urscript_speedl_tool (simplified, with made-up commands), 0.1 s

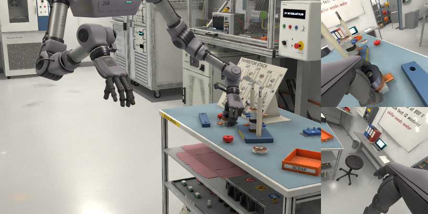R -140 344 1435, 0 100 0, 71 0 -71, 96, tips 15 -12 123, 26 105 124, 5 106 125, -16 106 122, -40 102 103. L 316 640 2164, -24 97 -6, -23 1 97, 46, tips 15 -17 124, 23 -78 126, 5 -78 125, -12 -43 56, -28 -40 51. Base. Camera 657, 0 25 97, 100 1 0

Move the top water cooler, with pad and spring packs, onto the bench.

right: speedl(in_tool([0.000, 0.000, 0.000, 0.00, 0.00, 0.00]), a=5)
right: rq_move(0)
right: set_thumb([0.000, 0.000, 0.000])
right: set_index([0.000, 0.000, 0.000])
right: set_middle([0.000, 0.000, 0.000])
right: set_ring([0.000, 0.000, 0.000])
right: set_little([0.000, 0.000, 0.000])
left: speedl(in_tool([0.000, 0.000, 0.000, 0.00, 0.00, 0.00]), a=5)
left: rq_move(165)
left: set_thumb([-0.003, 0.077, 0.010])
left: set_index([0.000, -0.045, 0.005])
left: set_middle([0.000, -0.040, 0.005])
left: set_ring([0.000, 0.000, 0.000])
left: set_little([0.000, 0.000, 0.000])
set_base([0.000, 0.000, 0.00])
